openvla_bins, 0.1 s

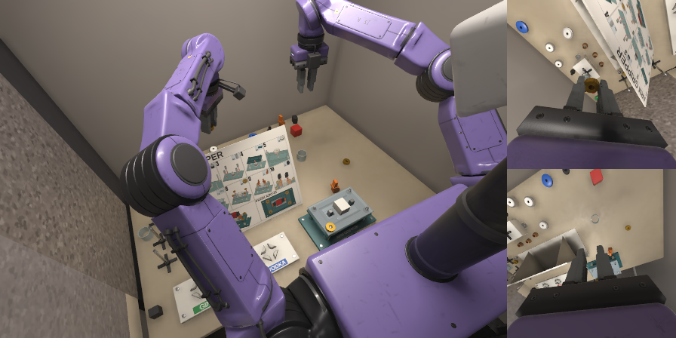R 163 -258 723, 7 64 76, 97 -22 9, 21. L -131 -129 682, -9 59 80, -37 73 -58, 27. Base. Camera 747, -7 -64 -77

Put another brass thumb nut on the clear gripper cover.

129 128 128 128 128 128 58 128 128 128 128 128 128 0 110 128 121
